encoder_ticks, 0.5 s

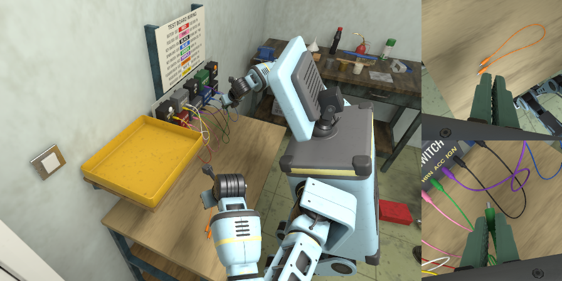R joints 147 41 -117 108 76 -82 99, 571 -271 254, 48 -32 -81, -56 -83 0, 10. L joints 118 87 -64 140 -74 83 -164, 352 299 276, 34 -28 -90, -64 -77 0, 4. Torso joints 426. Base. Camera 143 738 981, 34 -67 -66, -89 -46 1
3720,2517,715,3281,2911,1109,3175,10,3392,3042,1316,3642,1205,2992,181,4,426,0,0,2048

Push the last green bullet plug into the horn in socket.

3690,2523,768,3108,2973,1343,2667,0,3391,3043,1316,3642,1205,2991,180,7,427,0,0,2048
